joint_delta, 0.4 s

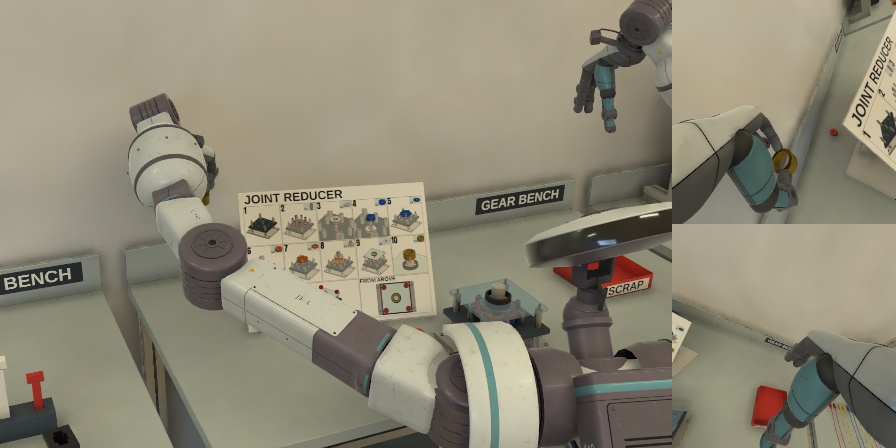R joints 149 41 -56 92 -102 113 -135, 720 -221 459, 0 0 -100, 100 0 0, 119, tips 21 -13 152, 30 130 154, 6 130 155. L joints 146 54 -88 44 109 -78 -38, 905 604 227, 3 -2 -100, -87 49 -4, 21, tips 24 -30 133, 25 -85 135, 9 -56 79. Torso joints 243. Base. Camera -961 575 959, 91 -14 -39, -14 -99 2

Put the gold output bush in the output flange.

R498500500501500499501500m500500500 L535523524630503453555485t500495498i501507498m500501501 T502 B500500500
